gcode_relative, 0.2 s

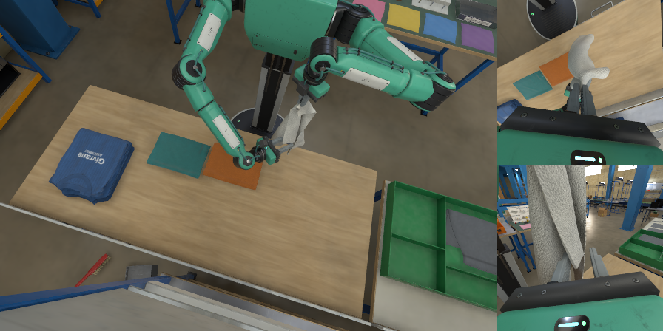R 501 150 1186, -70 71 -11, 69 70 17, 35. L 451 145 1402, 0 0 -100, 57 82 0, 4. Base. Camera 1034 64 2123, -38 -4 -93, -28 96 8

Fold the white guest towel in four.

T1 G91 G1 X-0.4 Y-0.9 Z-0.1
T2 G91 G1 X0.0 Y0.0 Z0.0 A0.0 B0.0 C0.0 S0.0
